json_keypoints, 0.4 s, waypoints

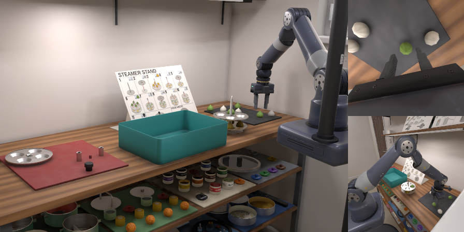R 586 -124 65, 0 1 -100, -24 -97 -1, 46. Base. Camera -971 1285 543, 84 -48 -26, -49 -87 3
{"arm": {"points": [586.2, -124.6, 184.9, 593.9, -91.8, 65.1, 578.2, -155.9, 64.7]}, "base": [0.0, 0.0, 0.000]}

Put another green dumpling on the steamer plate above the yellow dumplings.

{"arm": {"points": [585.6, -123.7, 182.4, 593.3, -90.9, 62.6, 577.6, -155.0, 62.2]}, "base": [0.0, -0.1, 0.000]}
